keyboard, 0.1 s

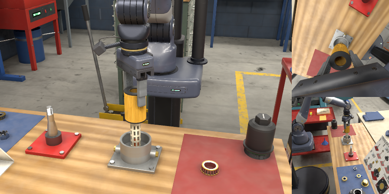R -28 346 732, 0 100 0, -50 0 86, 57. Base. Camera 540, 0 43 90, 100 0 0

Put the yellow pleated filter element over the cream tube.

> f10 x9
